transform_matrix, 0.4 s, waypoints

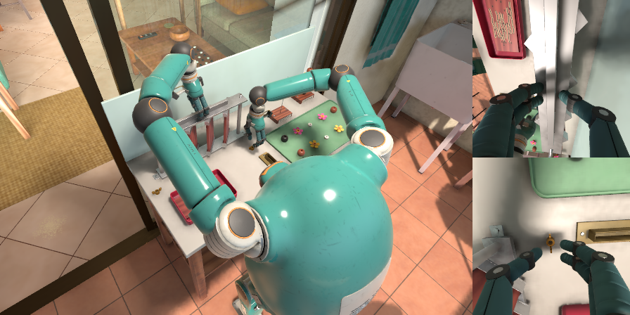R 464 -157 876, -3 0 -100, -100 -8 3, 27, tips 0 -23 145, 12 22 147, -12 22 147. L 557 48 1057, -9 -14 -99, 99 3 -10, 23, tips 0 21 145, 12 -20 146, -12 -20 147. Base. Camera -167 390 1746, 52 -38 -77, -54 -84 5
right matrix: 0.077 -0.997 -0.027 0.464 -0.997 -0.077 0.004 -0.157 -0.006 0.026 -1.000 0.876; gripper: 0.027; thumb: 0.000 -0.023 0.145; index: 0.012 0.022 0.147; middle: -0.012 0.022 0.147
left matrix: -0.044 0.995 -0.095 0.557 0.990 0.030 -0.139 0.048 -0.135 -0.100 -0.986 1.057; gripper: 0.023; thumb: 0.000 0.021 0.145; index: 0.012 -0.020 0.146; middle: -0.012 -0.020 0.147
base: 0.000 0.000 0.000

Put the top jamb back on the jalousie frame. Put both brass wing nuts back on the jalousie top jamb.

right matrix: 0.077 -0.997 -0.028 0.464 -0.997 -0.077 0.004 -0.157 -0.006 0.027 -1.000 0.876; gripper: 0.028; index: 0.012 0.021 0.146; middle: -0.012 0.021 0.146
left matrix: -0.044 0.995 -0.092 0.550 0.991 0.032 -0.130 0.066 -0.126 -0.097 -0.987 1.090; gripper: 0.030; thumb: 0.000 0.024 0.146; index: 0.012 -0.022 0.146; middle: -0.012 -0.022 0.146
